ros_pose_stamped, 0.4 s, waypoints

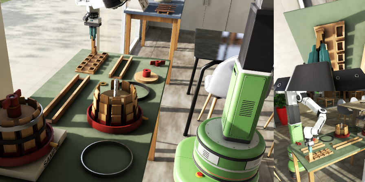R 842 -188 123, 0 0 -100, -100 1 0, 8. Base. Camera 290 1507 692, 13 -88 -47, -98 -18 7
pose: {position: {x: 0.8422, y: -0.1882, z: 0.1232}, orientation: {x: 0.704, y: -0.711, z: 0.002, w: 0.002}}
gripper: {position: 0.0079}
base: {forward: 0.0000, left: 0.0000, turn_left: 0.000}

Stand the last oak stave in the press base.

pose: {position: {x: 0.8404, y: -0.1783, z: 0.1632}, orientation: {x: 0.707, y: -0.708, z: -0.002, w: 0.002}}
gripper: {position: 0.0000}
base: {forward: 0.0003, left: -0.0004, turn_left: -0.001}
